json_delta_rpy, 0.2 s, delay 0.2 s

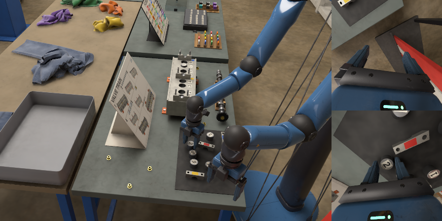R 550 -37 31, 0 0 -100, -66 76 0, 46. L 573 349 208, 2 0 -100, -55 83 -1, 94. Base. Camera 947 931 1057, -21 -75 -63, -97 24 4

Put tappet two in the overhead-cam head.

{"right": {"position": {"x": 0.3, "y": 0.1, "z": -0.3}, "grip": 0.26}}
